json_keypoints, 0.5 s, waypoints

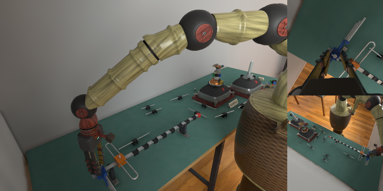R 386 708 873, 0 1 -100, 65 -76 0, 39. Base. Camera -126 794 1432, 75 -47 -47, -55 -83 -5
{"arm": {"points": [385.7, 707.3, 993.2, 367.0, 730.6, 873.3, 405.0, 685.9, 873.1]}, "base": [0.0, 0.0, 0.000]}

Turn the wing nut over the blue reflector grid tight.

{"arm": {"points": [385.6, 707.6, 992.6, 357.4, 701.6, 872.5, 414.5, 715.1, 872.8]}}
